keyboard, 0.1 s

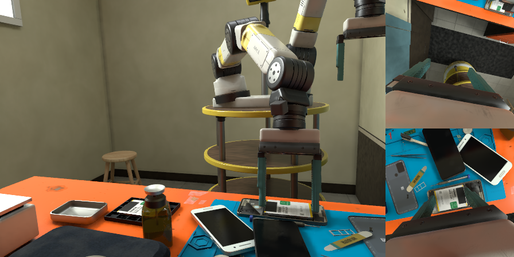R 176 237 510, -11 94 -32, -95 0 32, 86. L 456 -4 737, 0 100 0, -94 0 33, 110. Camera 263, -1 16 99, 100 5 0

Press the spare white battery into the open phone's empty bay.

R> z15
